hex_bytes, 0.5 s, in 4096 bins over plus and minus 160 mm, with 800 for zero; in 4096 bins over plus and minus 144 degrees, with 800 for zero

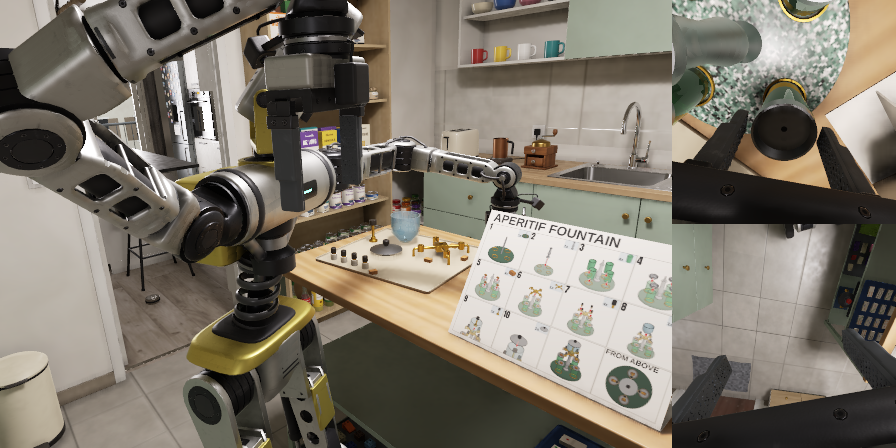R -15 93 450, 0 100 0, 47 0 88, 110. L 415 439 1118, 0 100 -1, -19 -1 -98, 69. Base. Camera 555, -1 29 96, 100 5 0

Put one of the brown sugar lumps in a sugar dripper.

80080080080080080000077C6635B08048187935F0800800800
